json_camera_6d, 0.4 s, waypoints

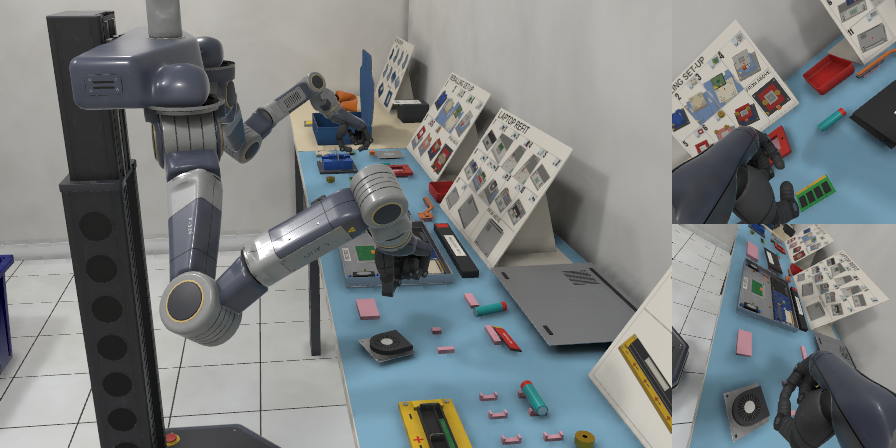R 94 115 1115, 1 93 36, 41 -33 85, 0, tips 17 41 106, 20 50 107, 7 45 63, -10 43 56, -22 42 51. L 58 -212 2030, 8 93 36, -99 12 -9, 8, tips 18 -31 107, 18 -63 108, 6 -43 74, -10 -40 66, -22 -39 59. Base. Camera 620, 0 -93 -36
{"right": {"position": [0.094, 0.115, 1.115], "rotation": [-0.913, -0.137, 0.384, 0.407, -0.332, 0.851], "gripper": 0.000, "thumb": [0.017, 0.041, 0.106], "index": [0.020, 0.050, 0.107], "middle": [0.007, 0.045, 0.063], "ring": [-0.010, 0.043, 0.056], "little": [-0.022, 0.042, 0.051]}, "left": {"position": [0.058, -0.212, 2.030], "rotation": [0.130, 0.348, -0.928, -0.989, 0.118, -0.094], "gripper": 0.008, "thumb": [0.018, -0.031, 0.107], "index": [0.018, -0.063, 0.108], "middle": [0.006, -0.043, 0.074], "ring": [-0.010, -0.040, 0.066], "little": [-0.022, -0.039, 0.059]}, "base": [0.000, 0.000, 0.000]}

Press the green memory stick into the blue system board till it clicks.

{"right": {"position": [0.094, 0.115, 1.115], "rotation": [-0.913, -0.137, 0.384, 0.407, -0.332, 0.851], "gripper": 0.000, "thumb": [0.020, 0.056, 0.095], "index": [0.023, 0.036, 0.096], "middle": [0.007, 0.044, 0.063], "ring": [-0.010, 0.043, 0.056], "little": [-0.021, 0.042, 0.051]}, "left": {"position": [0.055, -0.175, 2.060], "rotation": [0.132, 0.353, -0.926, -0.988, 0.120, -0.095], "gripper": 0.008, "thumb": [0.018, -0.030, 0.107], "index": [0.018, -0.063, 0.108], "middle": [0.006, -0.043, 0.075], "ring": [-0.010, -0.040, 0.066], "little": [-0.021, -0.039, 0.059]}, "base": [0.000, 0.000, 0.000]}
